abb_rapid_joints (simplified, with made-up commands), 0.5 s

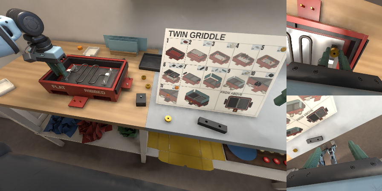R joints 140 68 -90 115 106 -104 -117, 426 -346 195, 1 0 -100, -25 -97 0, 80. L joints 128 62 -99 82 95 -90 20, 547 460 87, 0 0 -100, -2 100 0, 25. Torso joints 383. Base. Head 10 50. Camera 198 13 430, 63 11 -77, 17 -98 0
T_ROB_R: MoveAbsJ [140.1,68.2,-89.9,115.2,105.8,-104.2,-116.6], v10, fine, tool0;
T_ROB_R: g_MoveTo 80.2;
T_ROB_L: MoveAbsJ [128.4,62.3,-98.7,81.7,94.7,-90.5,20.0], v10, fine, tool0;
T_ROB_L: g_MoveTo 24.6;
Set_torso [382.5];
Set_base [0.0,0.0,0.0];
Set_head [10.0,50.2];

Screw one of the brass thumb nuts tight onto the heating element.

T_ROB_L: MoveAbsJ [127.8,62.2,-98.8,81.8,94.5,-89.9,20.2], v20, fine, tool0;
T_ROB_L: g_MoveTo 0.0;
Set_base [0.1,0.1,0.0];
